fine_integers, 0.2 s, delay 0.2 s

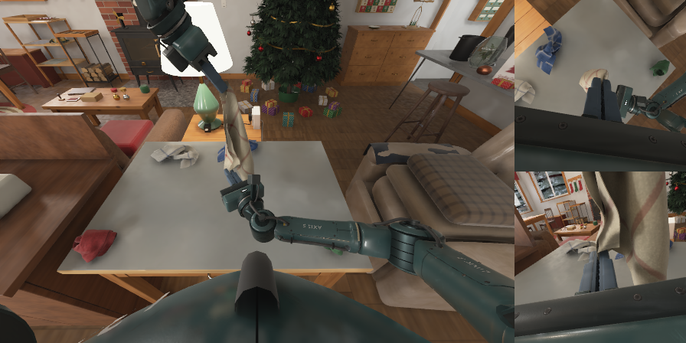R 518 86 908, 87 48 -2, 48 -87 1, 2. L 542 82 1159, 29 -44 -85, -84 -55 0, 2. Base. Head 0 45. Camera 111 0 1320, 71 0 -71, 0 -100 0
51776,8585,90787,-19609,-5210,-19293,180,54192,8204,115878,24611,-13260,7000,180,0,0,0,-7,7864

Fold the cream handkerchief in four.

50058,6424,91398,-18226,-7071,-17798,288,53601,8182,115654,26927,-10696,6412,288,1,17,1,-7,7867
